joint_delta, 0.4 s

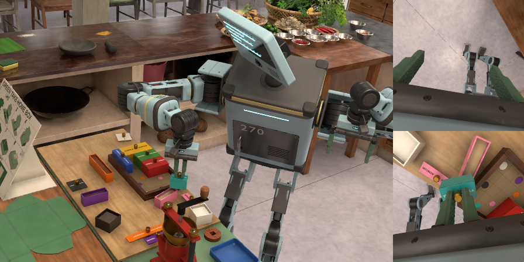R joints 119 50 -82 117 -88 97 53, 454 -221 922, 0 0 -100, 24 -97 0, 13. L joints 151 66 -81 123 -58 112 -116, 355 306 1103, 1 0 -100, 0 -100 0, 110. Torso joints 362. Base. Camera 1802 228 1875, -84 -25 -48, -33 94 9

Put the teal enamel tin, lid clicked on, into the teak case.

R514587493600521495820487 L503499501499502502501500 T499 B500500500
